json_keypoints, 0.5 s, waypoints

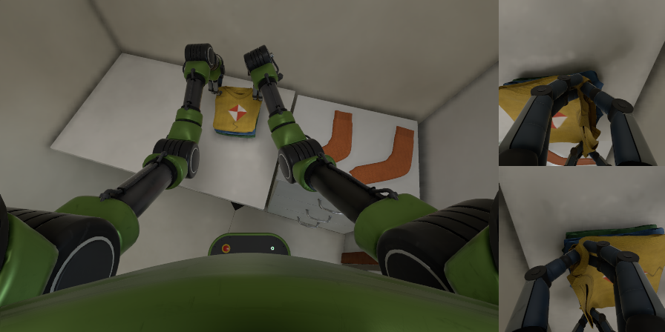R 729 -42 875, 0 0 -100, -98 18 0, 1, tips 0 -9 143, 12 10 145, -12 10 145. L 757 130 875, 3 -1 -100, 95 -31 4, 0, tips 0 6 145, 12 -7 147, -12 -8 145. Base. Camera 95 0 1572, 40 0 -92, 0 -100 0
{"right": {"points": [728.1, -41.7, 994.9, 739.1, -43.6, 875.0, 718.1, -39.8, 874.9], "thumb": [0.0, -8.6, 142.5], "index": [11.5, 10.1, 145.0], "middle": [-11.5, 9.8, 144.9]}, "left": {"points": [753.0, 131.3, 995.4, 766.6, 126.7, 875.8, 747.6, 132.9, 875.1], "thumb": [0.0, 6.0, 145.5], "index": [11.5, -7.1, 147.3], "middle": [-11.5, -8.1, 145.2]}, "base": [0.0, 0.0, 0.000]}

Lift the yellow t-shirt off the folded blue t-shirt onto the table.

{"right": {"points": [738.4, -44.2, 977.6, 744.4, -44.9, 857.4, 724.7, -41.2, 858.0], "thumb": [0.0, 0.8, 138.4], "index": [11.5, 0.4, 141.1], "middle": [-11.5, 1.6, 141.4]}, "left": {"points": [762.7, 129.6, 978.3, 772.5, 126.4, 858.3, 753.4, 132.4, 858.3], "thumb": [0.0, 10.1, 145.4], "index": [11.5, -9.2, 146.2], "middle": [-11.5, -9.1, 146.2]}, "base": [0.0, -0.3, 0.000]}
